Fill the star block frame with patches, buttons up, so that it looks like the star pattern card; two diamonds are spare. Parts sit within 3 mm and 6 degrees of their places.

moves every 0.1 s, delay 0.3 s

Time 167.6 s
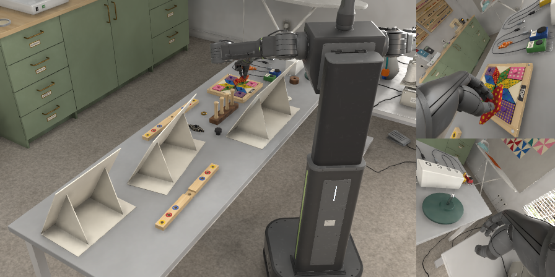C535 R688766830500600500510500599026t513520604i520559606m506559605r492534555l482533550e723704743 L542776802500600499542499409007t512472605i520455605m505450606r491465551l482467547e513708719

L481527509501477501500
L486528506501479501500
L492528503501484501500
L496526501500490501500
L499518499
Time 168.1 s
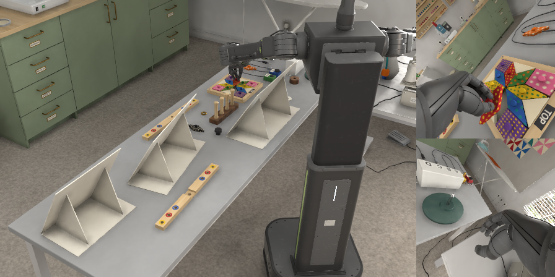C535 R688766830500600500510500599026t513520604i520559606m506559605r492534555l482533550e723704743 L534785811501600499570499429007t512472605i520455605m505450606r491465551l482467547e522715727

L500509498
L500502498
hold
hold
hold
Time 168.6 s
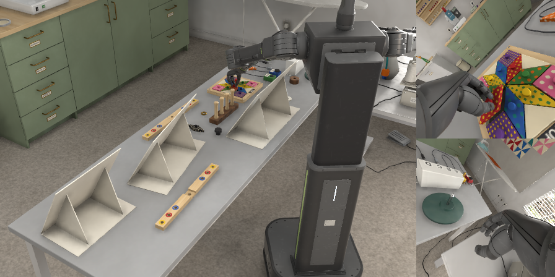C535 R688766830500600500510500599026t513520604i520559606m506559605r492534555l482533550e723704743 L531795812500600500580500440007t512472605i520455605m505450606r491465551l482467547e529720730

hold
L501499499
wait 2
L501500500500499500500
L501501501501498500500
L502503501
L501505500
L501506499500499500500
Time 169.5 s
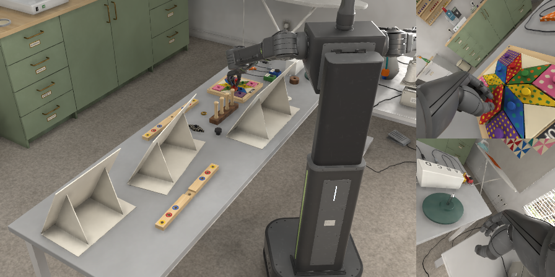C535 R688766830500600500510500599026t513520604i520559606m506559605r492534555l482533550e723704743 L532795812500600500580500441007t512472605i520455605m505450606r491465551l482467547e529720731

L500506499
L500506499
L500506499
L500507499
hold
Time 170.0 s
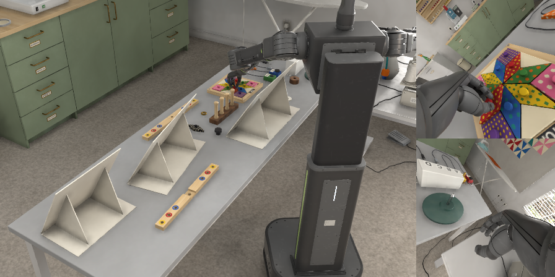C535 R688766830500600500510500599026t513520604i520559606m506559605r492534555l482533550e723704743 L532798812500600500581500442007t512472605i520455605m505450606r491465551l482467547e532722732

L500502499
hold
hold
Lt500496499m500503499
Lt500499500i500501500m500501500
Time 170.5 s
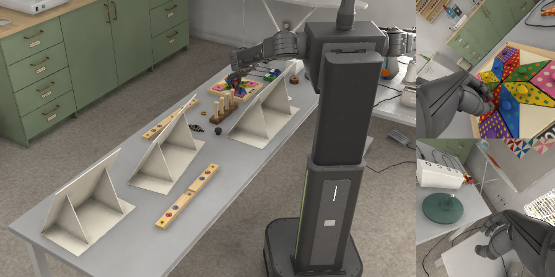C535 R688766830500600500510500599026t513520604i520559606m506559605r492534555l482533550e723704743 L532800812500600500581500442007t512472605i520455605m505450606r491465551l482467547e533722732

Lt500501500i500499500m500499500
Lt500501500i500498500m500498500
Lt500502500i500497500m500498500
Lt500503500i500497500m500497500
Lt500504500i500493500m500496500r500500501l500500501
Lt500502499m500498499r500501502
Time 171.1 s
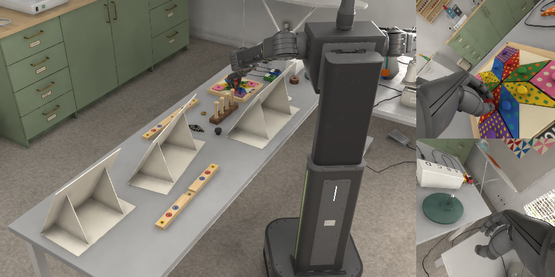C535 R688766830500600500510500599026t513520604i520559606m506559605r492534555l482533550e723704743 L532800812500600500581500442009t512473605i520454605m505448606r491465551l482467547e533723732

Li500495500r500501503l501501502
Lt501500500
L500496499r500500502l501500501
L500484498500501500500l500500501e492491501
L497470496500502500500t500504500i500496500m500496500r500500501e481483496
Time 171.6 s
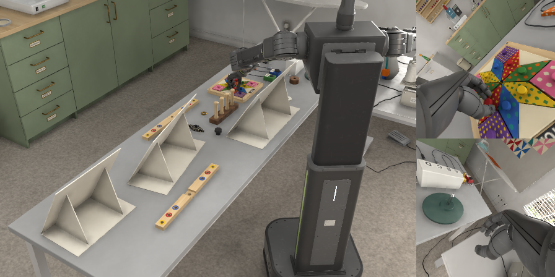C535 R688766830500600500510500599026t513520604i520559606m506559605r492534555l482533550e723704743 L532800812500600500581500442018t512476604i520446605m505445605r492466553l482467548e533723732

L488455490500507500500r500500501l500500501
L478447483500511500500i500496500
L467445475500514500500
L461448469499514499500
L457452466499515499500
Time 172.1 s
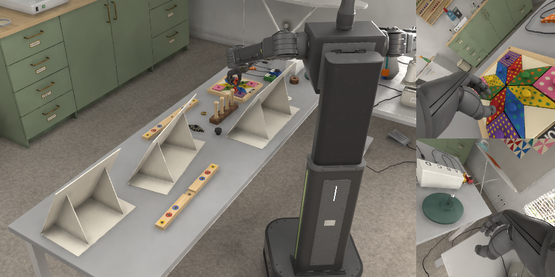C535 R688766831500600500510500599026t513520604i520559606m506559605r492534555l482533550e723704743 L531792812500600500580501440024t512479605i520443605m505442605r492466555l482468550e527718730

L456455466499515499500
L456458467500515500500
L460462469500513500500
L466469474500511500500
L475476480500508500500
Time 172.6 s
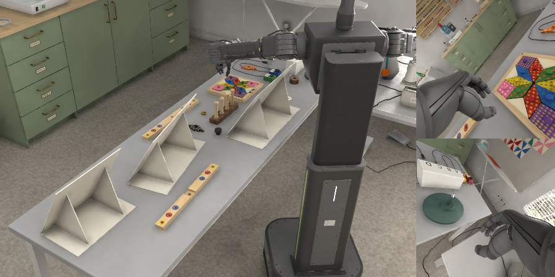C535 R687766830500600500510500599026t513520604i520559606m506559605r492534555l482533550e723704743 L516771800500600500566500425027t512480605i520441605m505441605r492466555l482467550e508705713

L486486488
L494493494
hold
hold
hold
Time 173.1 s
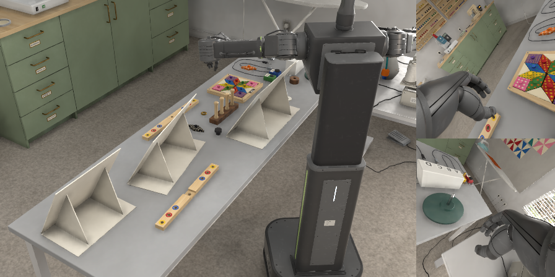C535 R687766830500600500510500599026t513520604i520559606m506559605r492534555l482533550e723704743 L502759791500600501554501416027t512480605i520441605m505441605r492466555l482467550e500695698

hold
hold
hold
hold
hold
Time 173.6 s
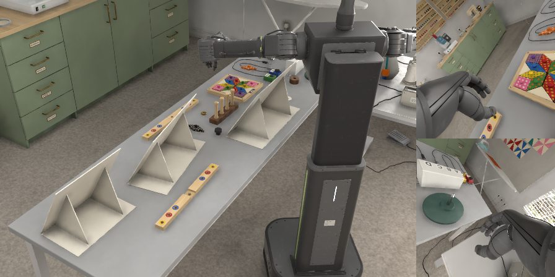C535 R687766830500600500510500599026t513520604i520559606m506559605r492534555l482533550e723704743 L502759790500600500554500416027t512480605i520441605m505441605r492466555l482467550e500695698

hold
hold
hold
hold
hold
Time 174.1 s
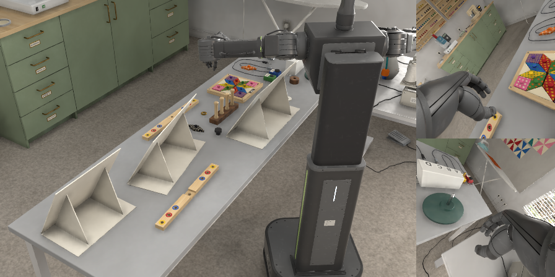C535 R687766830500600500510500599026t513520604i520559606m506559605r492534555l482533550e723704743 L502759790500600500554500416027t512480605i520441605m505441605r492466555l482467550e500695698

done
